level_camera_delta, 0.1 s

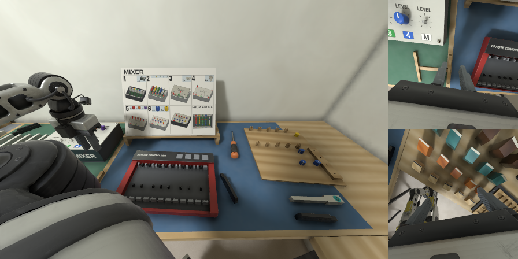R 474 209 -155, 0 100 0, 77 0 -64, 110. L -354 318 320, -1 100 0, 99 1 -12, 30. Base. Head 40 37. Camera 456, 0 61 80, 100 0 0

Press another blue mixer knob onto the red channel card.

R500500500 L561501479499511499500 B500500500
